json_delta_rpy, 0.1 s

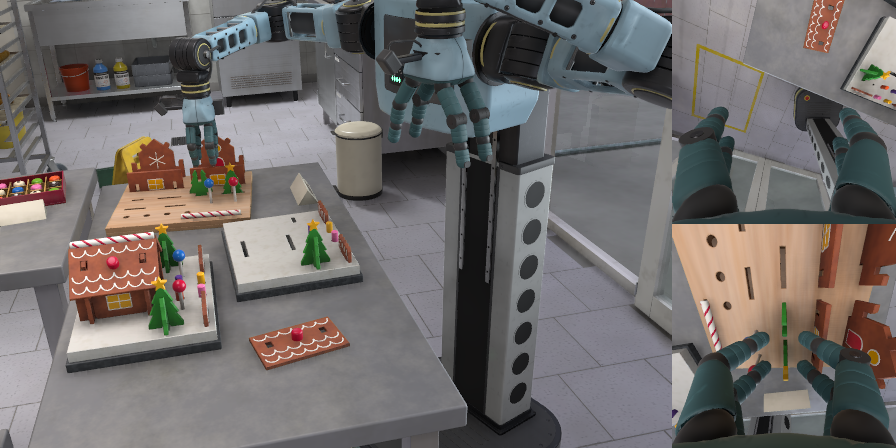R 395 -380 108, -1 1 -100, -49 -87 -1, 29, tips 18 -23 131, 19 23 131, -19 23 131, -19 -23 131. L 358 327 301, 0 0 -100, 0 -100 0, 112, tips 19 66 131, 19 -66 131, -19 -66 131, -19 66 131. Base. Camera 916 945 563, -49 -77 -41, -83 56 -4

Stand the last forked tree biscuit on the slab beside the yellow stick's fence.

{"right": {"position": {"x": -0.2, "y": -0.2, "z": -1.2}, "grip": 0.27}}
